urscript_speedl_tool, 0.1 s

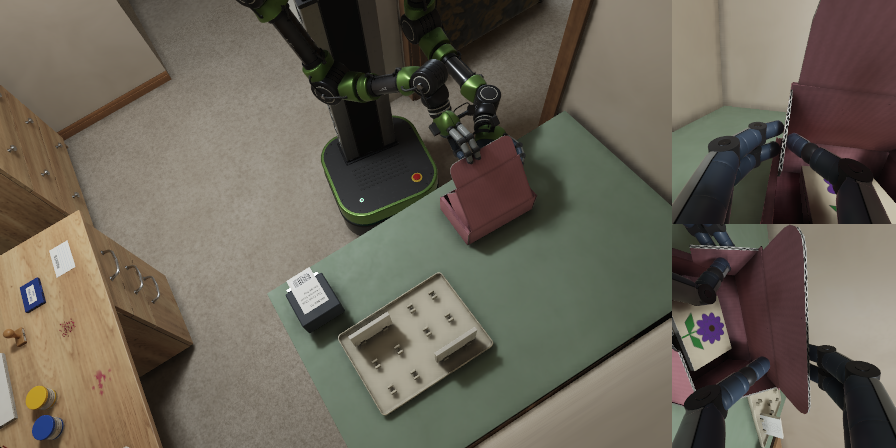R 136 1129 715, 44 29 -85, 14 -96 -26, 31, tips 0 -24 145, 12 24 147, -12 24 147. L 264 1215 735, 49 0 -87, -87 -2 -49, 3, tips 0 10 142, 12 -9 147, -12 -10 143. Base. Camera 2189, -17 88 44, 98 19 0

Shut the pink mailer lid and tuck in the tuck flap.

speedl(in_tool([-0.002, 0.023, 0.002, 0.00, 0.00, 0.00]), a=5) # right
rq_move(198) # right
set_thumb([0.000, 0.027, 0.000]) # right
set_index([0.000, 0.000, 0.000]) # right
set_middle([0.000, 0.000, 0.000]) # right
speedl(in_tool([0.005, -0.028, -0.182, 0.00, 0.00, 0.00]), a=5) # left
rq_move(186) # left
set_thumb([0.000, 0.117, 0.019]) # left
set_index([0.000, -0.119, 0.007]) # left
set_middle([0.000, -0.109, 0.019]) # left
set_base([0.000, 0.000, 0.00])
